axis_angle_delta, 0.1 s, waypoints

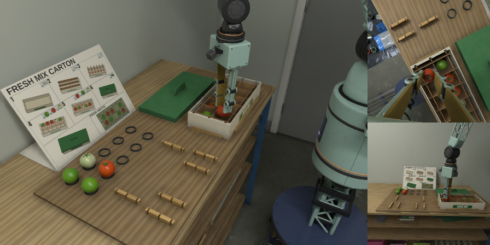R 480 297 123, 0 0 -100, 82 -58 0, 39. Base. Camera 161 1184 695, 39 -72 -58, -88 -48 1

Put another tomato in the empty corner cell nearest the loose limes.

position: 0.1 0.1 -2.3; rotation: -0.16 -0.24 -0.96 0.5; gripper: 3.5
base: 0.0 0.0 0.0
